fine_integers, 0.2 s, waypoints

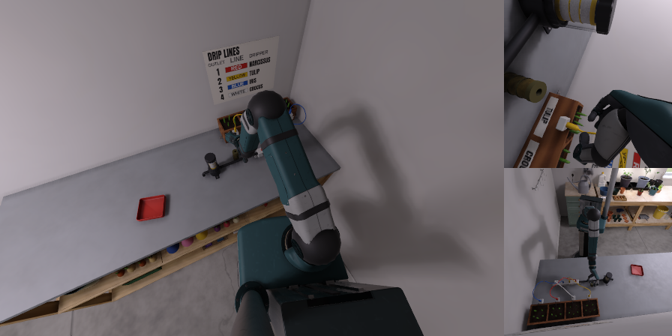R 681 182 1020, 80 -32 -51, 40 91 5, 14, tips 17 27 106, 17 67 108, 7 43 74. Base. Camera 8 166 1742, 52 -6 -85, -10 -99 0
68061,18204,102001,4658,20631,-1902,1359,1690,2685,10629,1724,6740,10773,658,4347,7380,0,0,0

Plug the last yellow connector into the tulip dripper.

63609,16627,104309,4635,20630,-1955,1347,1685,2623,10635,1715,6797,10787,659,4352,7400,-2,1,-3
